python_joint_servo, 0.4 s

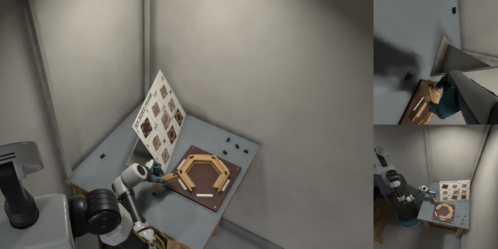R joints -10 24 113 -17 -75 -21, 362 -464 84, -10 -80 -60, 95 11 -30, 17, tips 15 25 124, 15 67 125, 7 45 63, -10 42 56, -22 42 51. Torso joints 462. Base. Camera -589 -177 1390, 67 -26 -70, -29 -95 7
arm.servo_j([-0.176, 0.425, 1.979, -0.301, -1.313, -0.367])
arm.gripper.move(0.017)
arm.move_thumb(0.015, 0.025, 0.124)
arm.move_index(0.015, 0.067, 0.125)
arm.move_middle(0.007, 0.045, 0.063)
arm.move_ring(-0.010, 0.042, 0.056)
arm.move_little(-0.022, 0.042, 0.051)
torso.move(0.462)
base.move(0.000, 0.000, 0.000)

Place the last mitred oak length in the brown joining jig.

arm.servo_j([-0.343, 0.756, 1.945, -0.171, -1.245, 0.056])
arm.gripper.move(0.001)
arm.move_thumb(0.016, 0.040, 0.120)
arm.move_index(0.017, 0.053, 0.120)
arm.move_ring(-0.011, 0.042, 0.056)
arm.move_little(-0.021, 0.041, 0.051)
